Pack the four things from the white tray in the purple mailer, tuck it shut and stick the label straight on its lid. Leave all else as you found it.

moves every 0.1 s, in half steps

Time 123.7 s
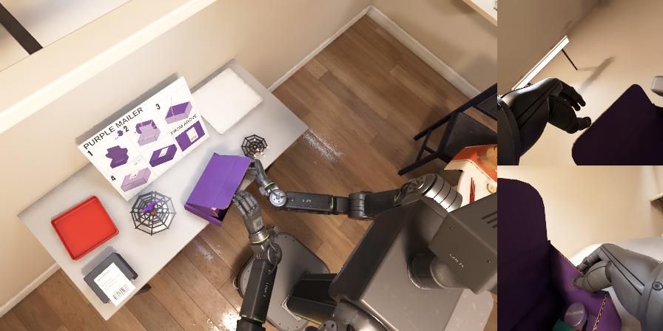C568 R530771352411533531527483595000t513532605i518544606m504541603r490539601l477541592e633741306 L526733310439525575497594466022t512478604i518443605m503443605r490443602l476442592e532729197

L500498498490484479500
L500498498487478472500
L500498496487476470500
L498500496485474470500
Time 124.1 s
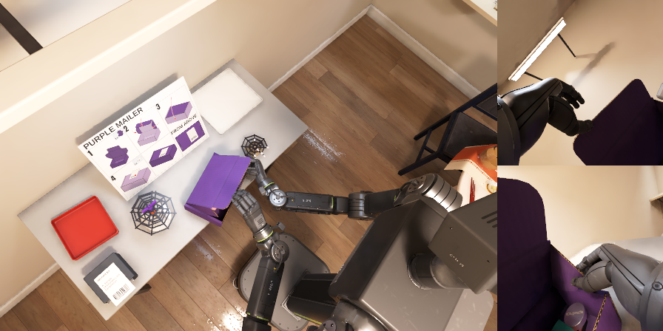C568 R530771352411533531527484595000t513532605i519544605m504541603r490539601l477541592e633741306 L525733309435538566514591461032t512482604i518438605m503438605r489438602l476436592e536732198

Rt495518492m500494497l501498499 L498500498486474468500
L496502498486474468500
L494508499487476470500
L488514503489482477500
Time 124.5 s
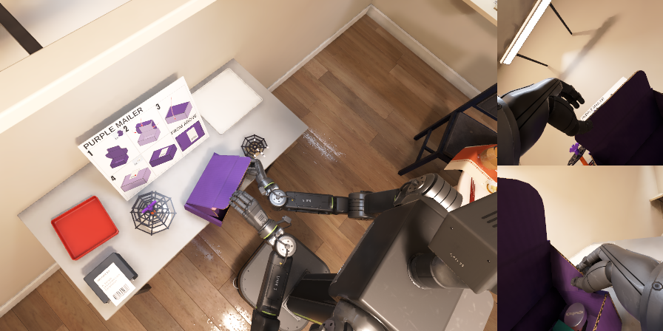C568 R530771352411533531527484595000t513532605i519544605m503541603r490539601l477541592e633741306 L524734308435555553537583458032t512483604i518438605m503438605r489438602l476436592e543736202

L481522508492488485500
Rm501493496l502499499 L477528509495492491500
L477528509
L483524508
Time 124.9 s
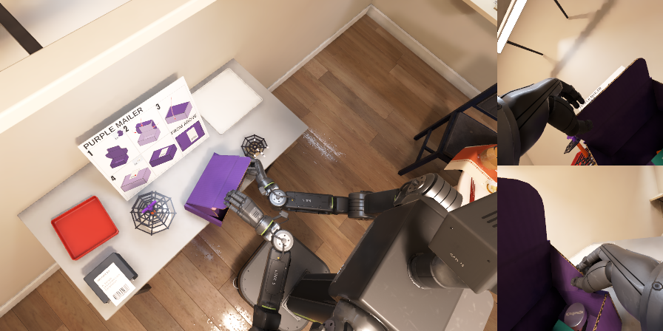C568 R530771352411533531527484595000t513532605i519544605m504541603r490539601l478541591e633741306 L521739310437562547545578458032t512483604i518438605m503438605r489438602l476436592e544737205

Rl499501500 L489514507
L496508504
hold
hold
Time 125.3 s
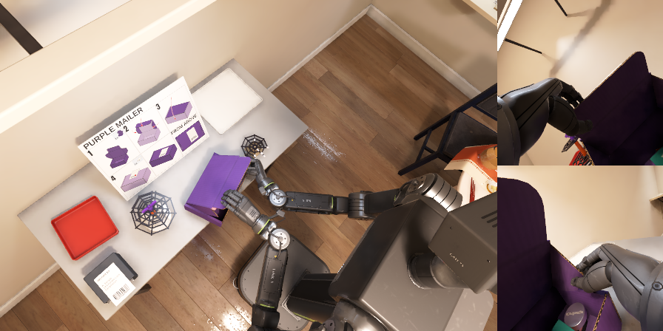C568 R530771352411533531527484595000t513532605i519544605m504541603r490539601l478542591e633741306 L519741310437562547545578458032t512483604i518438605m503438605r489438602l476436592e544737205

hold
Lt500495500i500504500m500504500r500505500l500505500
hold
Li500504500l501505500
Lt500497500i500504500m500504500r500504500l501505500
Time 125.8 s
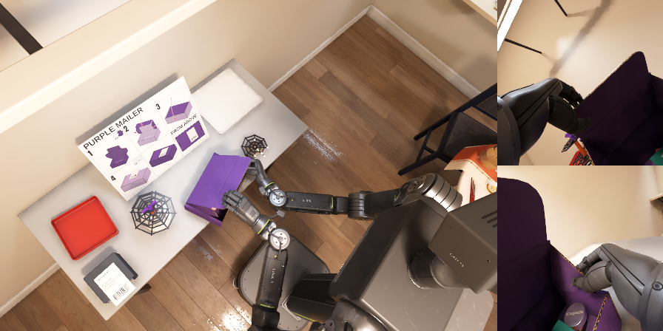C568 R530771352411533531527484595000t513532605i519544605m504541603r490539601l478542591e633741306 L519741310437562547545578458024t512478604i518442605m503442605r490442602l476441592e544737205

Rt496518492i498490495m500492495 Lt500497500i500504500r500504500l500505500
Li500504500m500504500r500504500l500505500
Lt500497500i500504500m500504500r500504500l500505500
Lt500497500i500504500m500504500r500504500l500505500
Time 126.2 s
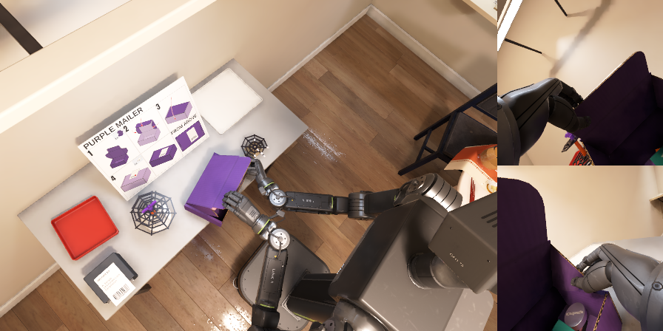C568 R530771352411533531527484595000t513532605i518544605m502541603r490539601l478542591e633741306 L519741310437562547545578458016t513475604i518447605m503447605r490447602l477447592e544737205

Rt496518493m502491495 Lt500497500i500504500m500504500r500504500l500505500
Lt500497500i500504500m500504500r500504500l500505500
Lt500496500i500504500m500504500r500504500l500506500
Li500505500m500504500r500505500l500505500
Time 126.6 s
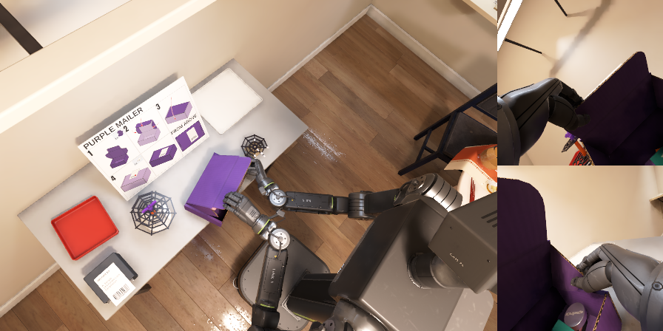C568 R530771352411533531527484595000t513532605i518543605m504541603r490539601l478542591e633741306 L519741310437562547545578458009t513472604i518450605m503451605r489452602l477453592e544737205

Lt500496500i500499500m500504500r500505500
Lt500496500m500504500r500505500
Lt500496500m500504500
Lt500496500i500499500m500502500
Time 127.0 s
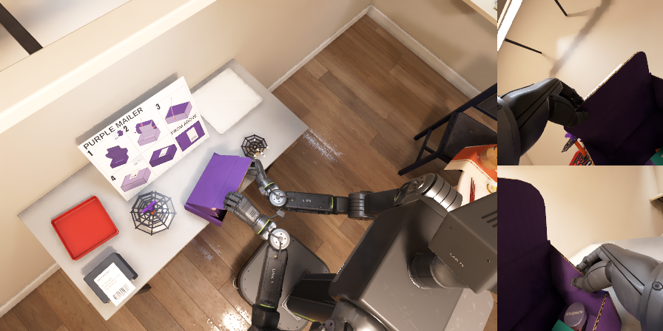C568 R530771352411533531527484595000t513532605i518543605m505541603r490539601l478542591e633741306 L519741310437562547545578458003t513468604i518450605m503455605r489457602l477456592e544737205

Lt500496500m500499500
Lt500496498i500503499m500501499
Lt501489496i500507498m500504498
Lt502483492i499510497m500507497r501503499
Lt502482492i499509497
Lt502482492m501507497r501504498l500501500
L500498502500502500500i500509497
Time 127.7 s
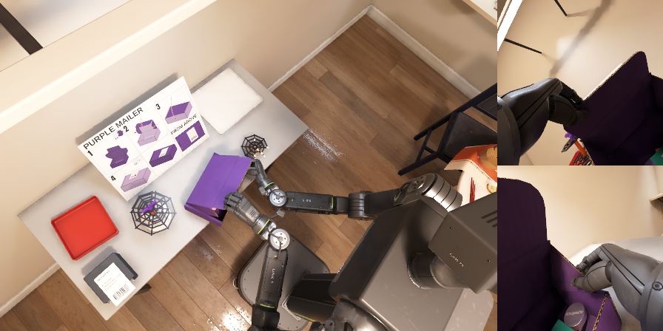C568 R530771352411533531527484595000t513532605i518543605m505541603r490539601l478542591e633741306 L519741310437562547545578458000t513464604i517453605m503455605r490458602l477456592e544737205

R504500502500502500500 L496498504500504500500
R504500504500504500500 L489498509500506500500r500503499
R503500506500506500500t497518492i498491496m500491493 L484500512500506500500t501482492r500502499e477492505
R503500508500508500500 L482500516500508500500
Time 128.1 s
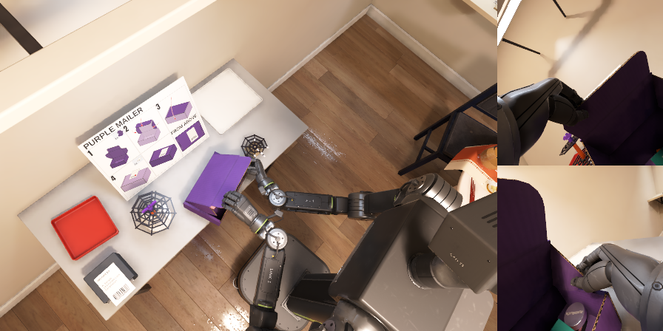C568 R530771352411533533529484594000t513532605i518544605m504541603r490539601l478542591e633741306 L517741312438562548544578456000t513465604i518453605m504456605r490458602l477457592e542736205

R503502510500508500500 L480500520500508500500
R503502510500508500500 L477500521500510500500
R503502510500508500500 L477498523502510500500
R503500508500510500500 L477498523500510500500
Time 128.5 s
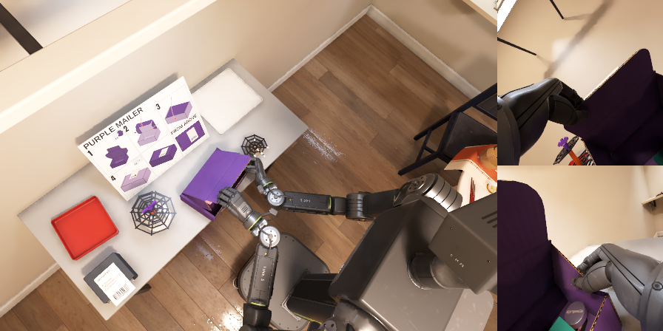C568 R531771354413533537533484593000t513532604i516544605m503541602r490539601l478542591e631741306 L514741315441562552542578454000t513465604i518453605m504456605r489457602l477457592e538734207

R503500508500510500500 L477498521500510500500
R501500506500508500500 L477500521500510500500
R501500506500508500500 L480500520500510500500i499507497r501505498l501501499
R499500506500508500500 L482500518
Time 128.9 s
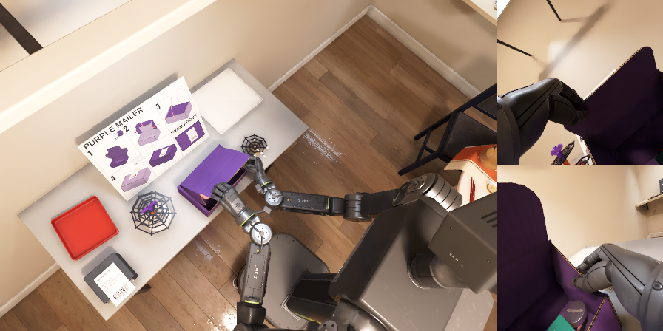C568 R531771356415533542538483591000t513532604i516544605m503541602r490539601l478542591e629741305 L510741319444562555539578451000t513465604i518454605m504455605r489457603l476456592e534733208

L486500516500506500500
R502500504500504500500 L488500515
R502500502 L493498511500504500500
R502500502500502500500 L495500509
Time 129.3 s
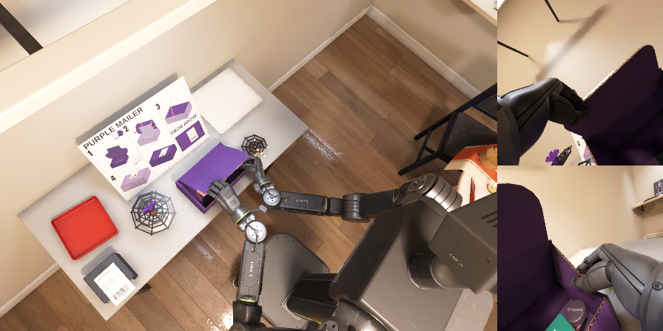C568 R530771357416532544541483590000t513532604i516544605m503541602r490539601l478542591e627741304 L507741321446562557537578450000t513465604i517454604m504456605r490457603l476456592e532732209

hold
hold
L502500502
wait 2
L502500500500500500500
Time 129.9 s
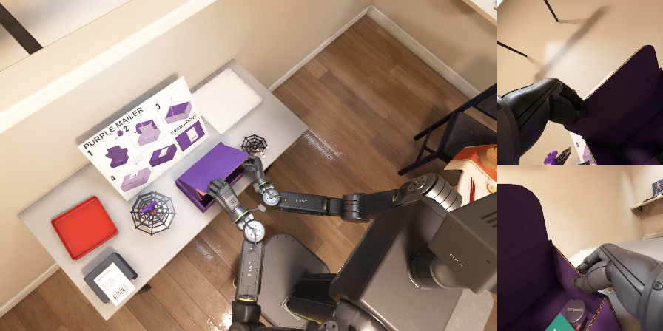C568 R530771357417532545542483589000t513532604i516544605m503541602r490539601l478542591e627741304 L507741322447562557537578450000t513465604i517454604m504455605r490457603l476456592e532731209

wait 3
Rt496518493m502490494 Lt501489496i500504499m500504498r500504498l501501500
Lt500498500i500501500m500501500r500501500l501500500
L502498502502498500500t500501500i500499500m500499500r500499500l500499500
Lt500501500i500498500m500498500r500498500l500498500
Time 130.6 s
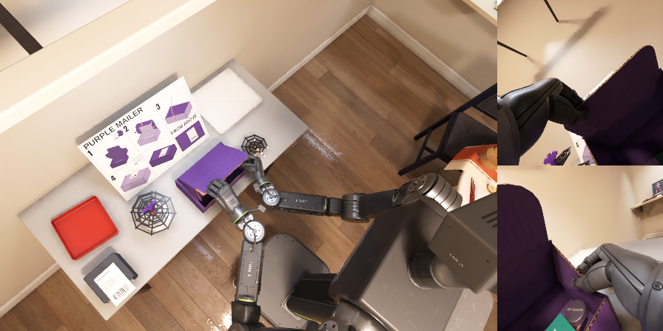C568 R530771357417532545542483589000t513532605i516544605m502541602r490539601l478542591e627741304 L507741322447562558537578450000t512467605i517453605m504455606r489456603l477456592e532731209

Lt500501500i500497500m500498500r500497500l500497500
Lt500502500i500497500m500497500r500497500l500497500
Lt500508499i500492500m500491499r501490500l500492500
Lt501512499i500492500m500490499r501491499l500489500
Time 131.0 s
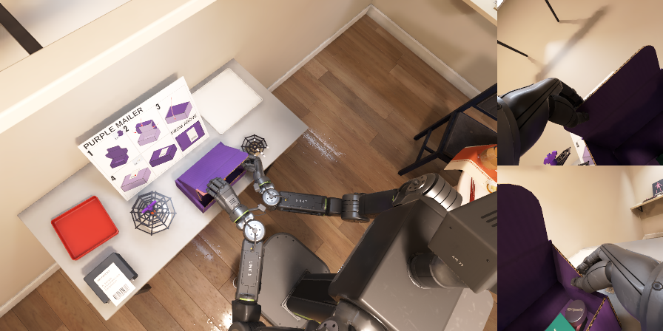C568 R530771357417532545542483589000t513532605i516544605m502541602r490539601l478542591e627741304 L506741322447562558537579450007t512470604i517449605m504451605r489452603l476452592e532732209

Lt500509500i500494501m500492500r500492499
Lr500495499l500494500
hold
Lt500499500
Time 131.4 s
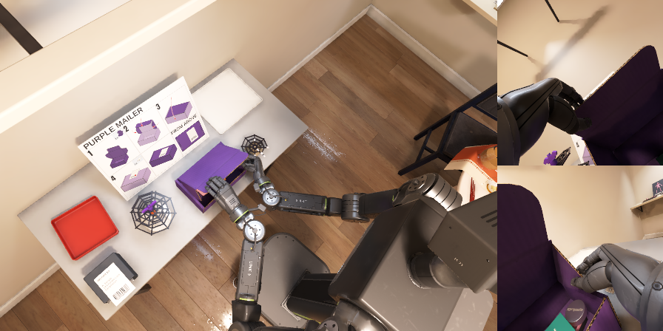C568 R530771357417532545542483589000t513532605i516544605m502541602r490539601l478542591e627741304 L507741322447562558537579450023t512479604i517443606m503443605r490443602l476442592e532732209

L504498498t500499500
Ll501499500
L506494497
L511486489
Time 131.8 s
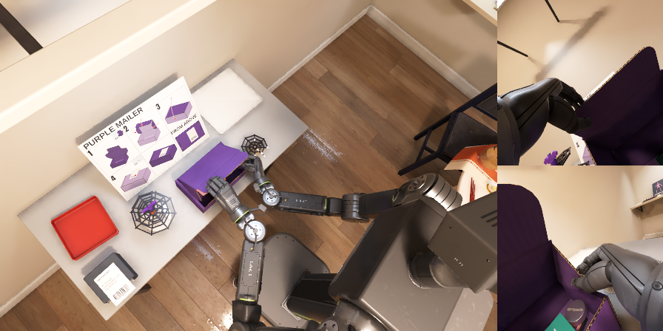C568 R530771357417532545542483589000t513532605i516544605m502541602r490539601l478542591e627741304 L507741322447562558537579450022t512478604i517443606m503443605r490443602l477441592e532732209

L518474482
L525462477
Rt495518492i501491497m502490494 L527458479502502504500
L522458488508506515500
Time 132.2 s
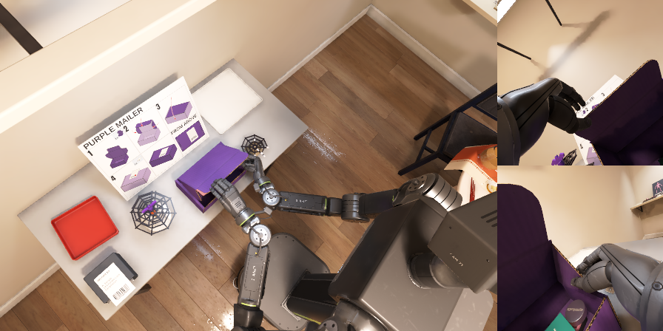C568 R530771357417532545542483589000t513532605i518544605m503541603r490539601l478542591e627741304 L511735318446561558536579450022t512478604i517443606m503443605r490443602l477441592e532731206

L514464502513512524500
L504476517518516532500e492494499
L497484526522518537500e487494509
L494490532522520539500
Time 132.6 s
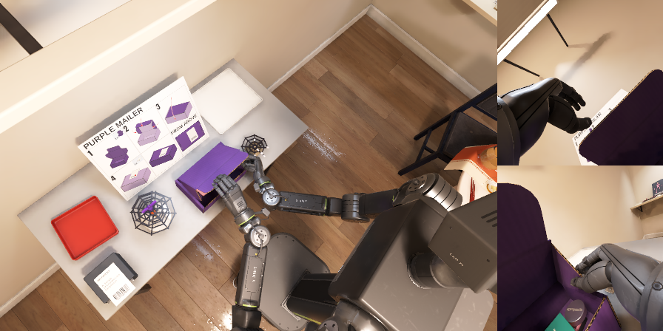C568 R531771357417533545542483589000t513532605i519544606m503541603r490539601l478542591e627740304 L511730321442546567519588456022t512478604i517443606m503443605r490443602l477441592e531731206

L490494535522520537500
L483502540519518530500
L477506540513514524500
L478506532
